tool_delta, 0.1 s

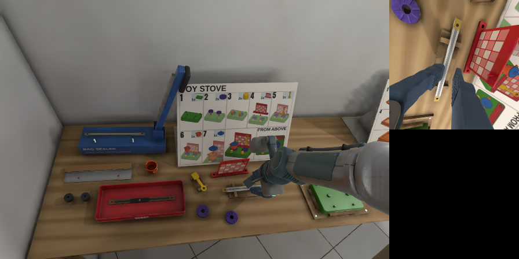R 266 698 356, -4 95 31, -12 -31 94, 22. Base. Camera 752, 7 78 63, 100 -9 0

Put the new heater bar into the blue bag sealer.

R500492515 B500500500
